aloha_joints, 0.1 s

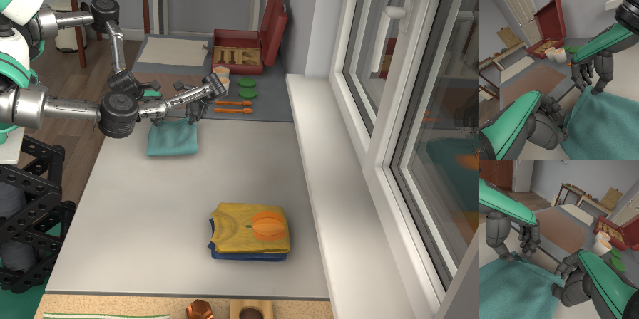R joints 87 6 -75 42 109 -74 -56, 588 57 33, -21 5 -98, 4 100 5, 13, tips 16 36 123, 21 62 124, 4 65 125, -12 61 122, -28 63 109. L joints 103 28 -107 116 52 -103 151, 485 77 33, 21 -9 -97, -55 -83 -4, 22, tips 15 -28 124, 21 -66 125, 4 -65 125, -13 -66 122, -27 -68 109. Torso joints 177. Base. Camera 364 -1305 870, 23 78 -58, 97 -24 6
[1.794, 0.483, -1.863, 2.033, 0.906, -1.793, 2.638, 0.23, 0.015, -0.028, 0.124, 0.021, -0.066, 0.125, 0.004, -0.065, 0.125, -0.013, -0.066, 0.122, -0.027, -0.068, 0.109, 1.518, 0.102, -1.307, 0.741, 1.911, -1.288, -0.969, 0.13, 0.016, 0.036, 0.123, 0.021, 0.062, 0.124, 0.004, 0.065, 0.125, -0.012, 0.061, 0.122, -0.028, 0.063, 0.109, 0.177, 0.000, 0.000, 0.000]

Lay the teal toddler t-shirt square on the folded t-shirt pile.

[1.799, 0.482, -1.855, 2.035, 0.914, -1.800, 2.635, 0.25, 0.015, -0.026, 0.124, 0.021, -0.068, 0.125, 0.004, -0.067, 0.125, -0.013, -0.068, 0.122, -0.027, -0.070, 0.109, 1.518, 0.117, -1.302, 0.764, 1.912, -1.284, -0.963, 0.15, 0.016, 0.033, 0.123, 0.021, 0.063, 0.125, 0.004, 0.065, 0.125, -0.012, 0.060, 0.122, -0.027, 0.062, 0.109, 0.177, 0.000, 0.000, 0.000]
